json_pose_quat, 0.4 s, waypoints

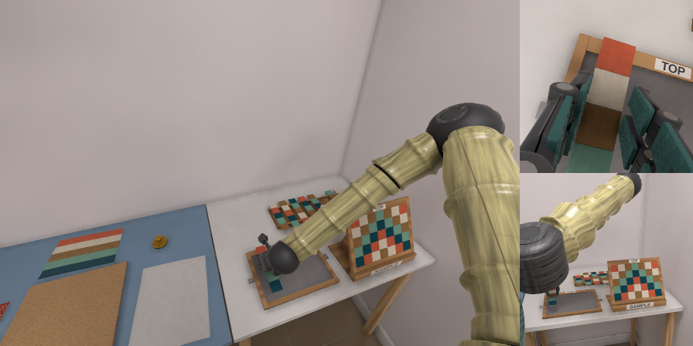R 620 -49 92, 53 15 -83, 28 -96 1, 37. Base. Camera 139 -4 801, 83 -3 -56, -4 -100 0
{"arm": {"position": [0.620, -0.049, 0.092], "rotation": [0.037, -0.947, -0.137, -0.287], "gripper": 0.037}, "base": [0.000, 0.000, 0.000]}

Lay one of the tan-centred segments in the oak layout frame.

{"arm": {"position": [0.612, -0.045, 0.092], "rotation": [0.038, -0.948, -0.137, -0.286], "gripper": 0.031}}
